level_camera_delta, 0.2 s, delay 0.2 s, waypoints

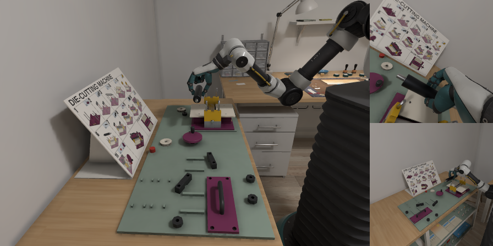R 42 295 898, -21 98 2, -96 -21 19, 25, tips 13 25 124, 25 64 125, 6 66 125, -10 43 56, -22 41 51. Base. Camera 455, -2 44 90, 100 4 0

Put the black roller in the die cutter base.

R560489533499485500485t506539483i496480492m500482491r500499500l501500500 B500500500
